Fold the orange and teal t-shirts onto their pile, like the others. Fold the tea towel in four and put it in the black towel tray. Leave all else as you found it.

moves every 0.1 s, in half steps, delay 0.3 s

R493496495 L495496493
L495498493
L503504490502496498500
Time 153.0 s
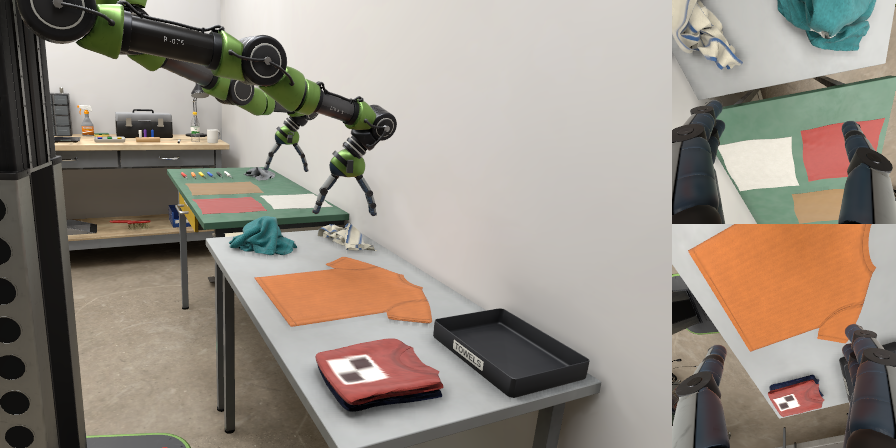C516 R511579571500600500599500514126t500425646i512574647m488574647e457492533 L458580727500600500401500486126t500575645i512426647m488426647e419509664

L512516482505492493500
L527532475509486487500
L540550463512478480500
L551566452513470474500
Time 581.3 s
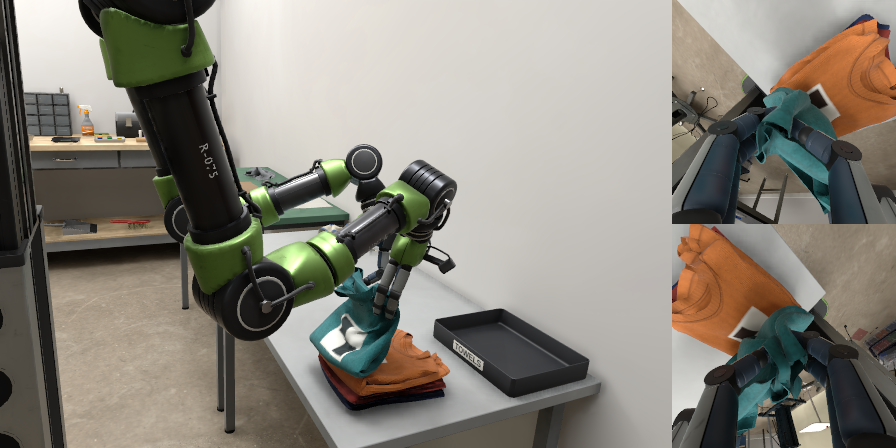C516 R529598460470594487469477408004t500488644i512509646m488510646e474566398 L517598488469594487589523461002t500509643i512490645m488490645e435566487

R551564522497500506500 L551564522497500506500t500490495
R549568520497500508500 L549568522497500506500i500510496
R536554516 L536554516497500506500
hold
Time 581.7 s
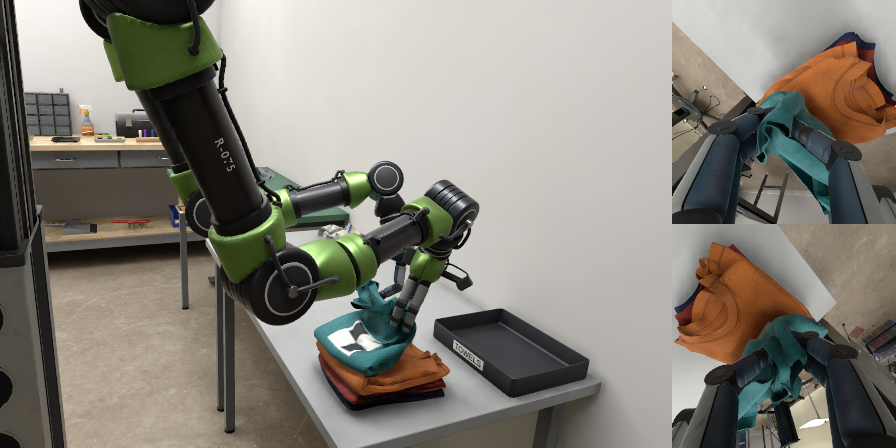C516 R538607463466593485470474408004t500489644i512509646m488510646e482562403 L525606492466593485588526460002t500509643i512490645m488490645e444562490

L506512503
Rt500510496i500492497m500490496
Rt500506498i500496498m500493497
R498500498t500504499i500497499m500495498
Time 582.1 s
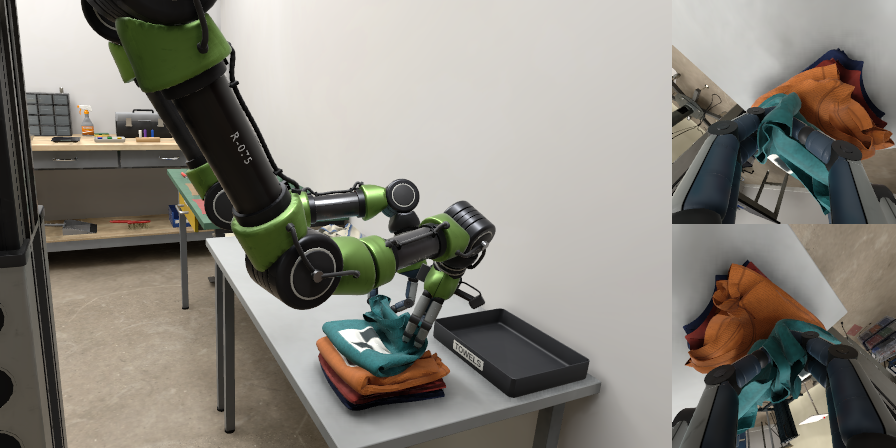C516 R544615466462591484471472408003t500489644i512509646m488510646e489559408 L531615495462591484587529460002t500509643i512490646m488490645e451558492

hold
hold
R502500500 L500500500
R502500500 L502500502
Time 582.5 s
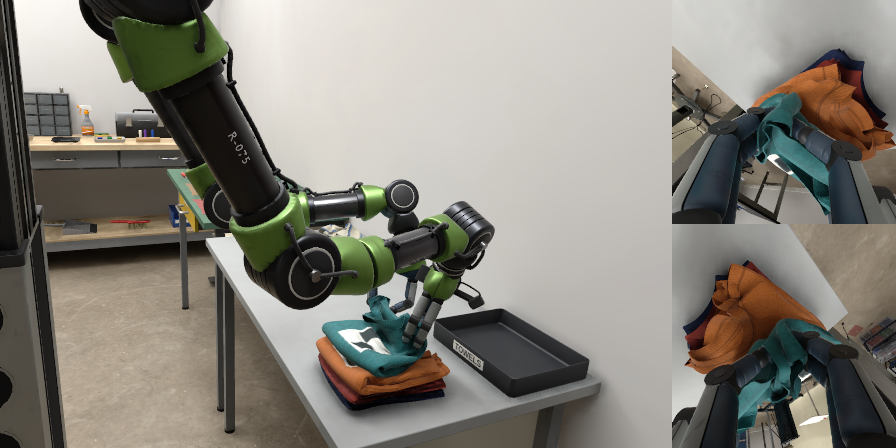C516 R543615466463591484471472408005t500488644i512509646m488510646e489559408 L531615495462591484587529460002t500509643i512490646m488490645e452558492

hold
R500500500
L500498500
hold
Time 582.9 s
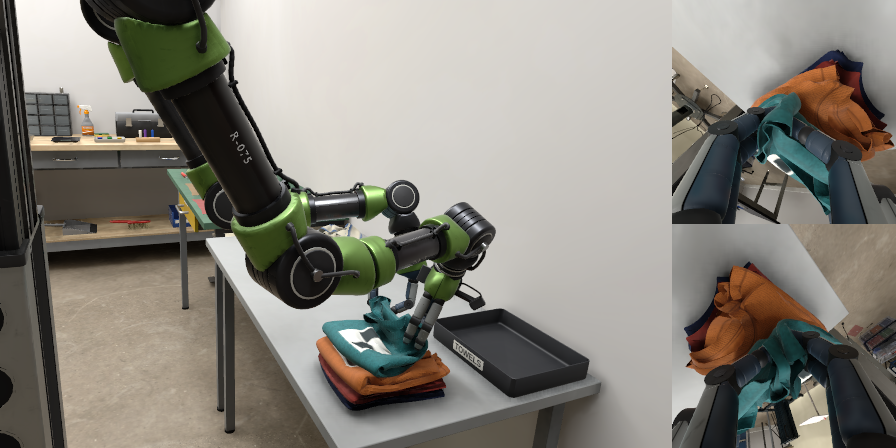C516 R544615466463591484471472408005t500488644i512510646m488510646e489559408 L531615495462591484587529460002t500509643i512490646m488490645e452558492

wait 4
R500508500500500498500 L500508502502500498500
R504516503502500496500 L502518504502500496500
R506522503501500494500 L505524505503500494500
R507522505503500494500 L507522505t500490496
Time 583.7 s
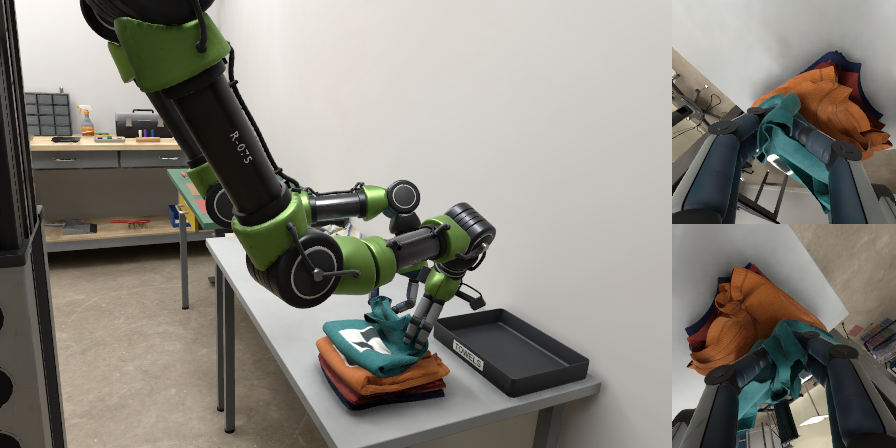C516 R544615466463591484471472408005t500488644i512510646m488510646e489558408 L531615495462591484587529460002t500509643i512490646m488490645e452558492

R507516505503500492500t500503499i500498499m500497499 L508514503503500492500t500494498i500506498m500505498
R505508505505500489500t500498500i500503500m500502500 L508508501505500489500t500503501i500499500m500498500
R505502507505502487500t500493501i500508500m500508500 L510502499507498487500t500510502i500493501m500492501
R507498509506504485500t500495501i500506500m500506500 L510498499508496485500t500509502
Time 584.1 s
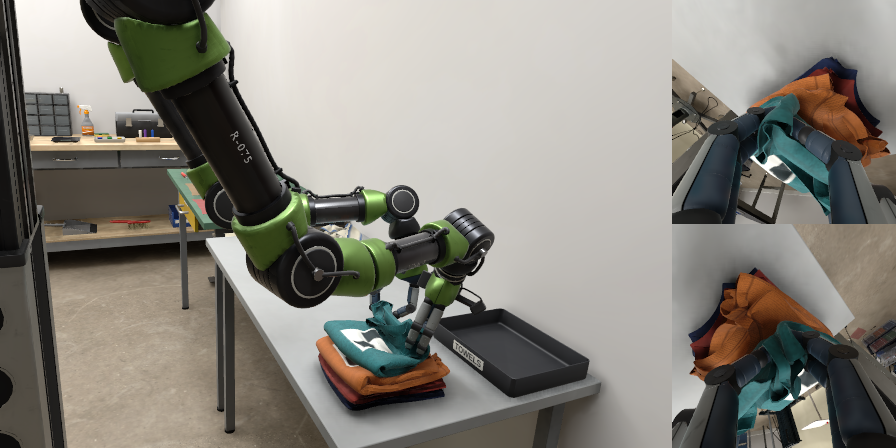C516 R545618467465593485470474408005t500488644i512510646m488510646e489558408 L533618496465592485588527460002t500509643i512490646m488490645e452558492

R509496511506506483500t500492501i500510500m500509500 L514494500508496483500t500512502i500490500m500489501
R513494510506506481500t500495500i500506500m500505500 L516494502510494483500t500506501i500495500m500493501
R518492512506506481500t500494500i500506500m500506500 L521494504510494483500t500505500i500494500m500494500
R520494514506506481500m500504500 L525494505510494483500t500503500i500496500m500496500
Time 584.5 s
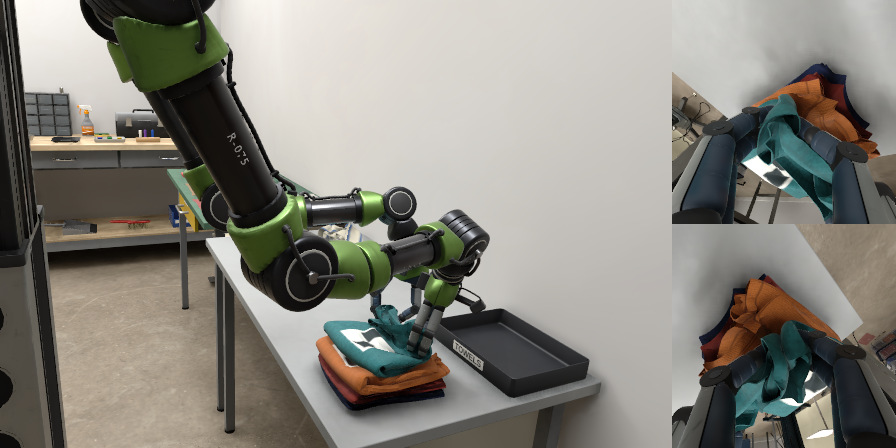C516 R547619468471595488468478408017t500482645i512517646m488516646e488559407 L535619496471595487590522462017t500518645i512483647m488484646e450559492

R526494515506506483500t500496500i500504500m500505500 L529494509508494483500t500504500i500495500m500496500
R530494517506506483500t500496500i500504500m500505500 L534494512508494485500t500504500i500496500m500496500
R534494516506504485500 L534496514507496487500i500497500
R536496516507502487500m500502500 L536496516507498487500
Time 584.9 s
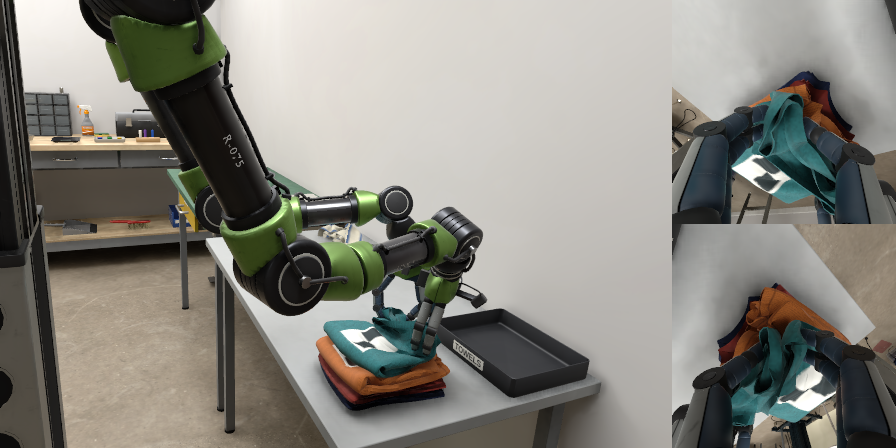C516 R550619470480598491463484408031t500475646i512523646m488523646e485560406 L538618497480598492593516466031t500525646i512477647m488477647e448560491

R538496516505502489500 L536496518505498489500
R540494515 L537494520503500492500
R538490514501500494500 L536490518
R536488512 L532486518502500496500
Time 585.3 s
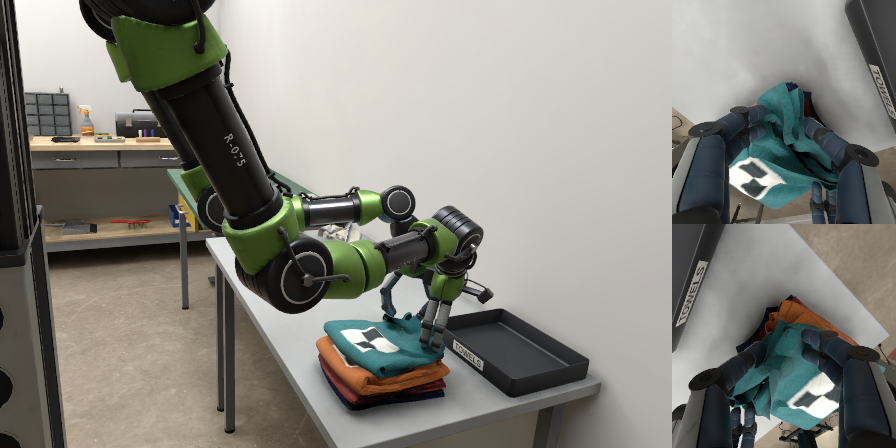C516 R555618473487599495460490409038t500472646i512527647m488527646e486560407 L544618499487599495594510468038t500528646i512473647m488473647e449560491

R525490507 L524488511
hold
hold
L500496500500500500500
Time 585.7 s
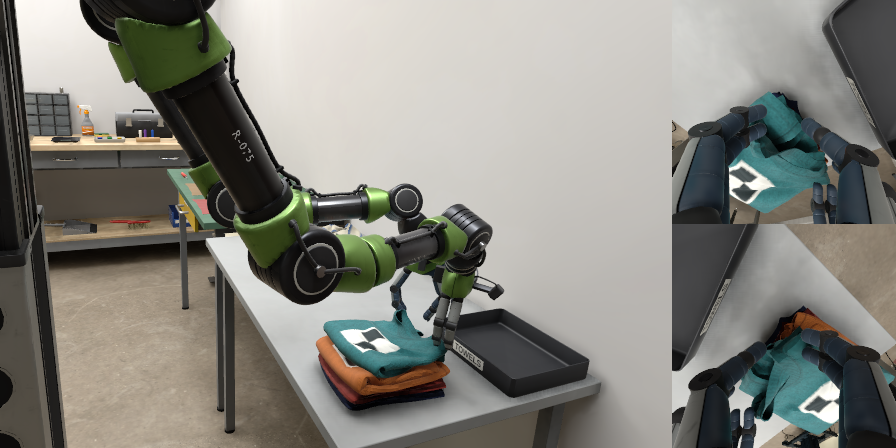C516 R562617475490599496460492409038t500472646i512527647m488527646e490558409 L550617502490599496595508468038t500528646i512473647m488473647e453558492

R498496500
L498498500
hold
hold
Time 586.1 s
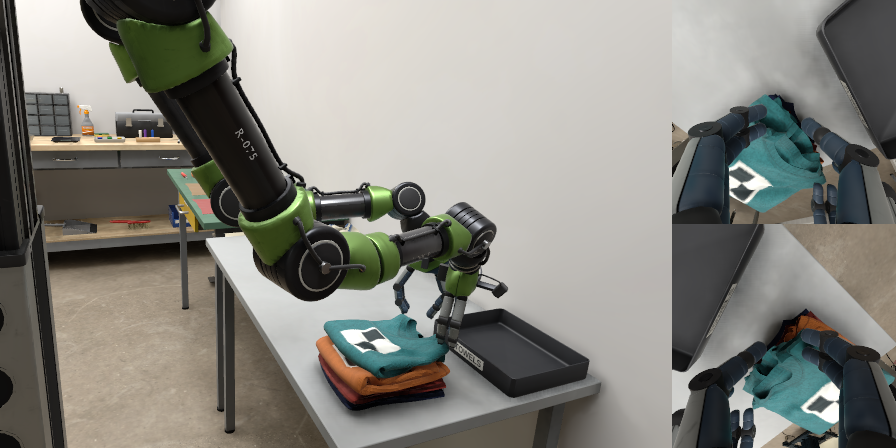C516 R563617476490599496460492409038t500472646i512527647m488527646e491557410 L551616503490599496595508469038t500528646i512473647m488473647e455557492

L496498498
R496496498
L496498497
hold
hold
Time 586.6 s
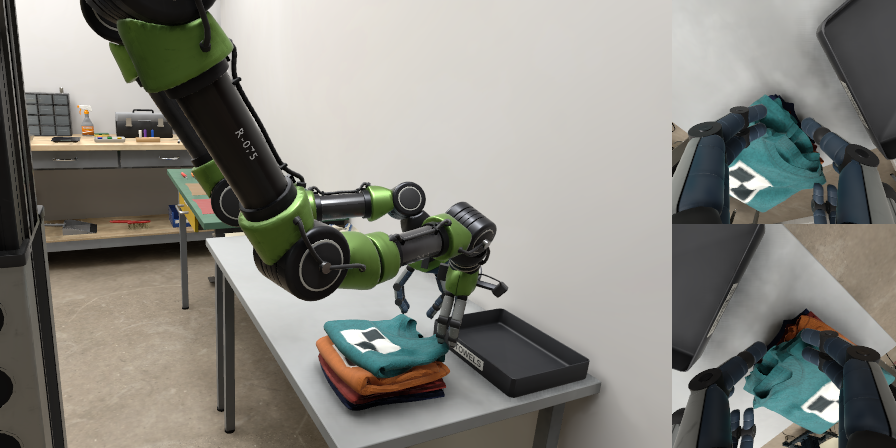C516 R563616476490599496460492409038t500472646i512527647m488527646e491557410 L551616503490599496595508469038t500528646i512473647m488473647e455557493

hold
R502476500504496498500 L500476504502504496500
R503450496505492493500 L499450508503508492500
R497420478507482491500 L482420514503518490500
R487402457507474489500 L460402519505526487500
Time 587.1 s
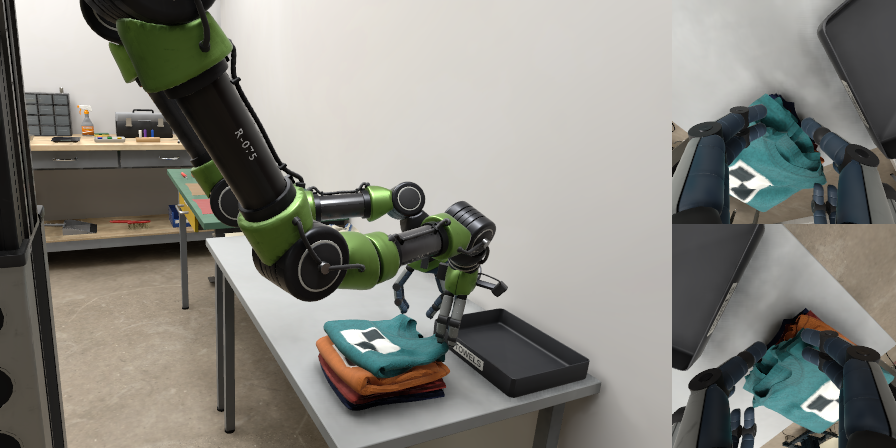C516 R563616476491599496460492409038t500472646i512527647m488527646e491557410 L551616503490599496595508469038t500528646i512473647m488473647e454557492

R477390440505468489500 L440390521505532487500
R474390437505468489500 L436390522505532489500
R478418450503476492500 L450418516503526494500
R487452471 L469452510
